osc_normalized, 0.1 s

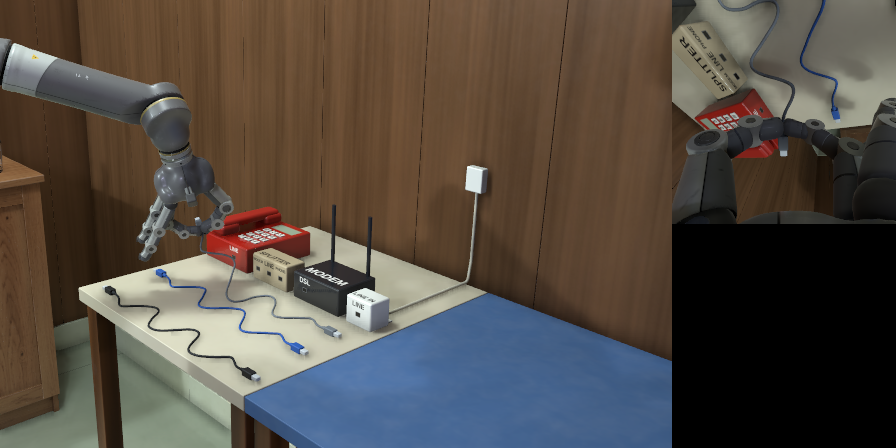R 696 145 891, 35 8 -93, -77 58 -25, 0, tips 0 -12 158, 30 117 164, 0 8 161, -30 117 164. Base. Camera -274 -1014 1409, 73 61 -31, 65 -76 3

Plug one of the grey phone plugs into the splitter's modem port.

[0.001, -0.030, -0.007, 0.036, 0.011, -0.105, 1.00, 0.000, 0.000, 0.000, 0.000, 0.000, 0.000, 0.000, 0.000, 0.000, 0.000, 0.000, 0.000, 0.000, 0.000, 0.000]
